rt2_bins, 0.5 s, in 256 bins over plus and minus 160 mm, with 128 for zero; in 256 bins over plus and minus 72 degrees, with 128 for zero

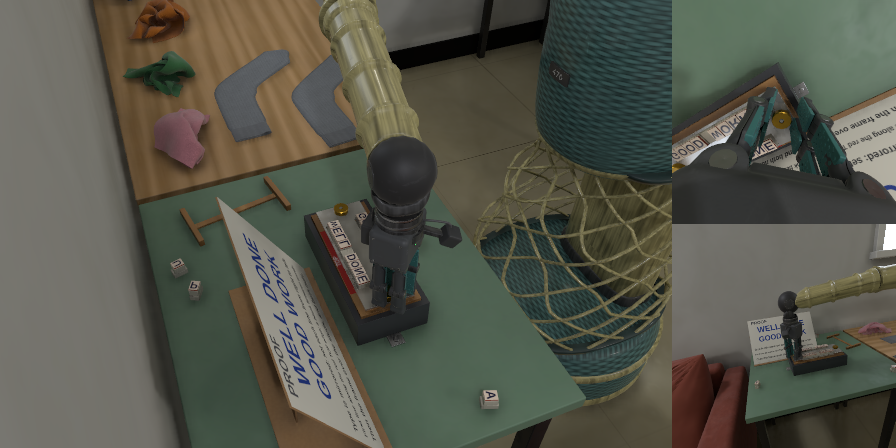R 694 322 85, 0 1 -100, 72 69 1, 30. Camera 973 863 822, -24 -67 -70, -94 35 -2

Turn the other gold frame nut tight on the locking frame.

0 126 124 128 128 128 181 188
